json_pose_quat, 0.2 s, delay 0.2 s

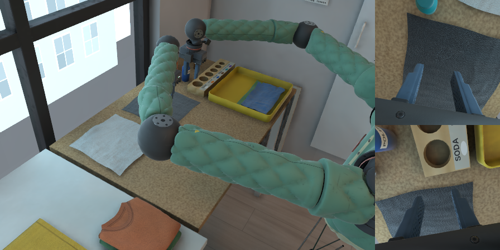R 877 -242 891, 3 0 -100, -100 -1 -3, 41. L 873 -35 891, 3 0 -100, 100 1 3, 42. Base. Camera 225 941 1661, 38 -69 -62, -85 -52 6
{"right": {"position": [0.877, -0.242, 0.891], "rotation": [0.010, -0.710, 0.705, -0.010], "gripper": 0.041}, "left": {"position": [0.873, -0.035, 0.891], "rotation": [0.012, 0.702, 0.712, 0.011], "gripper": 0.042}, "base": [0.000, 0.000, 0.000]}

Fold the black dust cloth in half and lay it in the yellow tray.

{"right": {"position": [0.926, -0.205, 0.874], "rotation": [-0.001, -0.710, 0.704, -0.003]}, "left": {"position": [0.921, 0.003, 0.875], "rotation": [0.000, 0.702, 0.712, -0.003]}}
